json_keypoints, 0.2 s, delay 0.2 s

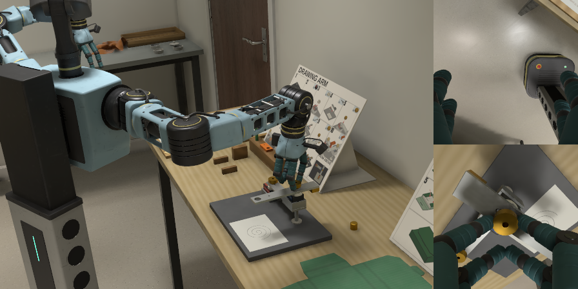R 274 -549 135, -1 9 -100, -98 -19 0, 21, tips 18 -19 131, 19 18 131, -19 6 127, -19 -8 128. L 406 427 290, 0 0 -100, 0 -100 0, 112, tips 19 66 131, 19 -66 131, -19 -66 131, -19 66 131. Base. Camera -816 -1293 830, 68 61 -40, 64 -76 -8
{"right": {"points": [276.2, -559.9, 254.9, 294.5, -545.3, 135.5, 254.4, -553.0, 135.4], "thumb": [18.4, -18.6, 130.8], "index": [18.6, 18.4, 131.3], "middle": [-18.6, 6.3, 127.3], "ring": [-18.6, -7.6, 127.5]}, "left": {"points": [405.9, 426.8, 409.8, 405.8, 360.8, 289.9, 405.6, 492.5, 289.7], "thumb": [18.6, 66.1, 131.0], "index": [18.6, -66.1, 131.0], "middle": [-18.6, -66.1, 131.0], "ring": [-18.6, 66.2, 131.0]}, "base": [0.0, 0.0, 0.000]}

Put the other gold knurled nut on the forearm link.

{"right": {"points": [277.1, -560.4, 254.6, 301.8, -544.6, 135.1, 248.3, -554.6, 135.1], "thumb": [18.1, -26.0, 131.0], "index": [18.6, 26.0, 131.5], "middle": [-18.6, 19.3, 129.5], "ring": [-18.6, -19.6, 129.7]}, "left": {"points": [406.2, 426.9, 409.7, 406.1, 360.7, 289.9, 405.9, 492.4, 289.6]}, "base": [-0.1, -0.1, 0.000]}
